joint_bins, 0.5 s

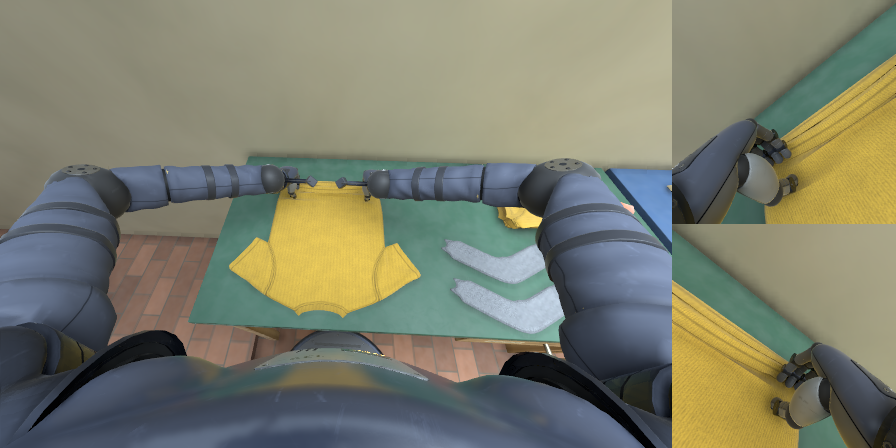R joints 77 23 -111 84 31 -55 93, 620 -76 817, 9 0 -100, 100 0 9, 22, tips 15 30 124, 21 67 126, 4 67 126, -12 67 121, -28 69 109. L joints 73 38 -104 89 29 -49 82, 621 173 817, 8 0 -100, -100 1 -8, 23, tips 15 -29 124, 21 -67 126, 4 -67 126, -12 -67 122, -28 -70 109. Torso joints 723. Base. Head 3 58. Camera 118 4 1419, 53 3 -85, 5 -100 0

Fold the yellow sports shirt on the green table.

129 124 129 117 140 134 117 125 128 116 127 128 134 128 128 134 128 128 134 128 128 134 128 130 124 128 118 141 132 118 120 128 139 128 128 122 128 128 122 128 128 122 128 128 122 128 128 128 128 128 128 128
